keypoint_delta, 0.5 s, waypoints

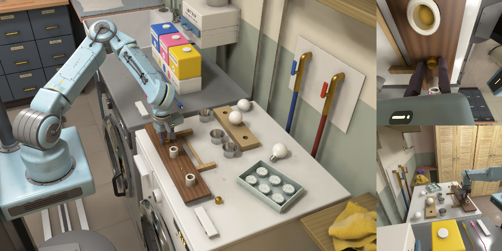R -91 831 990, 0 100 -1, -82 -1 -57, 28. Base. Camera 883, 0 61 79, 100 0 0

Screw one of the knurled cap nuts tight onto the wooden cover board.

R513500494454499520543499479 B500500500
